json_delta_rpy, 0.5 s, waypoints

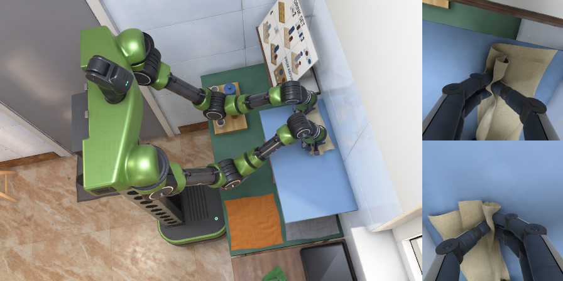R 673 -89 372, 0 1 -100, -100 9 0, 0, tips 0 -10 147, 12 8 147, -12 5 149. L 679 65 372, 0 0 -100, 100 10 0, 0, tips 0 6 146, 12 -5 147, -12 -6 147. Base. Camera 350 -612 1825, -6 40 -91, 98 -16 -13

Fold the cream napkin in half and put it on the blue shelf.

{"right": {"position": {"x": 0.0, "y": -0.1, "z": 0.4}, "thumb": {"thumb_x": 0.0, "thumb_y": 29.5, "thumb_z": -17.2}, "index": {"index_x": 0.0, "index_y": -23.3, "index_z": -11.8}, "middle": {"middle_x": 0.0, "middle_y": -25.8, "middle_z": -14.2}}, "left": {"position": {"x": 0.2, "y": 1.1, "z": 0.4}, "thumb": {"thumb_x": 0.0, "thumb_y": -27.6, "thumb_z": -17.3}, "index": {"index_x": 0.0, "index_y": 23.3, "index_z": -12.6}, "middle": {"middle_x": 0.0, "middle_y": 22.6, "middle_z": -11.7}}, "base": {"forward": 0.0, "left": 0.2, "turn_left": 0.0}}
